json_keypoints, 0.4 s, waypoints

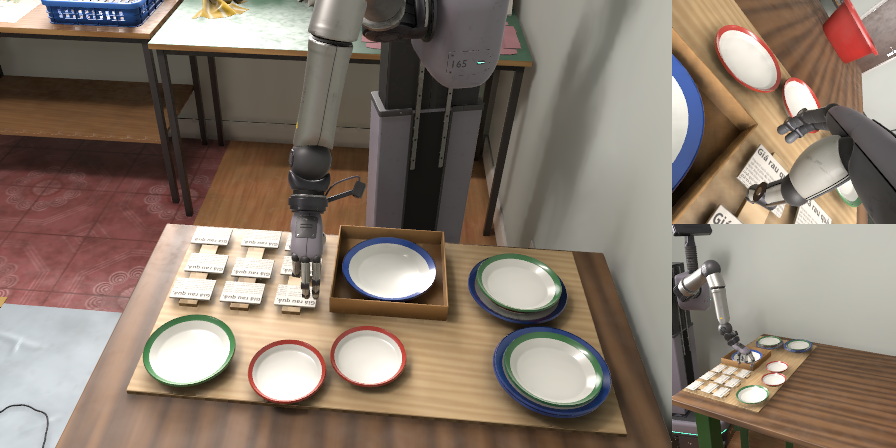R 460 -359 62, 1 0 -100, 97 -24 1, 60, tips 12 3 104, 20 75 105, 5 76 105, -8 34 55. Base. Camera 1228 -450 796, -77 13 -62, 16 99 1
{"arm": {"points": [459.3, -358.9, 182.5, 421.2, -349.5, 62.2, 498.7, -368.4, 62.7], "thumb": [12.2, 3.0, 104.5], "index": [19.9, 75.2, 105.3], "middle": [5.2, 75.6, 105.5], "ring": [-8.2, 34.0, 55.1]}, "base": [0.0, 0.0, 0.000]}

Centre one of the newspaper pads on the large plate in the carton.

{"arm": {"points": [461.0, -360.7, 156.0, 422.2, -350.7, 36.2, 498.8, -371.4, 35.9], "thumb": [12.3, 3.1, 104.5], "index": [19.9, 74.9, 105.6], "middle": [5.1, 75.9, 105.5], "ring": [-8.2, 34.0, 55.2]}}
